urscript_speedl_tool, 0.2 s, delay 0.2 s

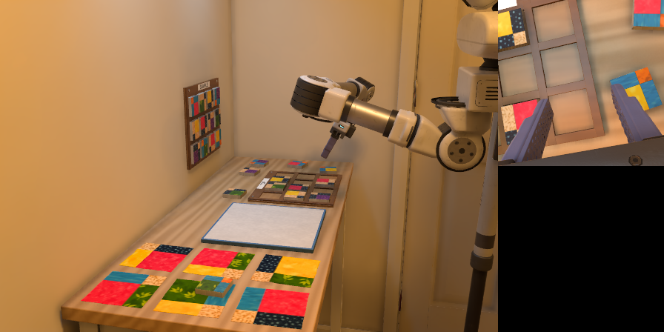R 244 393 1599, -44 89 12, 25 -1 97, 61. Base. Camera 1283, 0 26 96, 100 1 0

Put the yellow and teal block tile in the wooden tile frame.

speedl(in_tool([0.000, 0.000, 0.000, 0.00, 0.00, 0.00]), a=5)
rq_move(114)
set_base([0.015, -0.133, 0.00])
